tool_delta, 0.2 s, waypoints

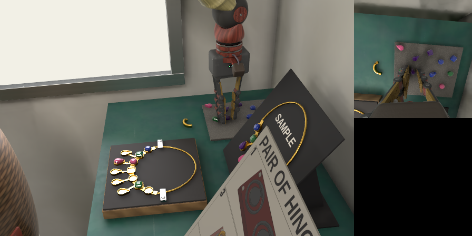R 104 540 824, 0 100 0, 98 0 19, 22. Camera 567, -3 55 83, 100 6 0

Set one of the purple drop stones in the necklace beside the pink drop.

R500500501500500500488
